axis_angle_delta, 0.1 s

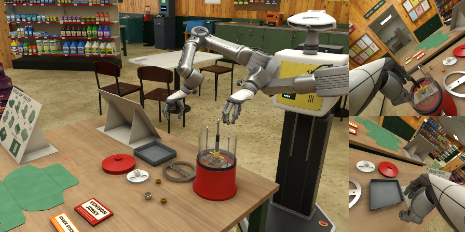R 441 -526 204, 0 0 -100, 64 -77 0, 43, tips 14 21 134, 25 81 135, 6 80 135, -11 44 71. L 511 -156 302, 28 -4 -96, -95 13 -28, 29, tips 15 -28 134, 26 -73 135, 6 -74 135, -11 -43 71. Base. Camera 1569 411 794, -72 -59 -37, -64 77 0

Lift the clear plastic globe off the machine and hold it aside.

right position: 0.0 0.0 0.0; gripper: 4.3; thumb: 0.0 0.0 0.0; ring: 0.0 0.0 -0.1
left position: -0.1 0.0 -0.5; rotation: -0.58 -0.09 -0.81 0.1; gripper: 2.9; thumb: 0.0 0.0 0.0; index: 0.0 0.0 0.0; middle: 0.0 0.1 0.0; ring: 0.0 0.0 0.0
